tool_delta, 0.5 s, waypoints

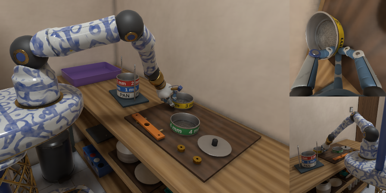R 167 502 973, 50 80 33, -65 60 -47, 6, tips 0 -14 147, 7 6 145, -7 6 144. Base. Camera 553, 1 43 90, 100 -3 0

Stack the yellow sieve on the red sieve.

R496468454500500500494t500507497i496496497m504496498 B500500500
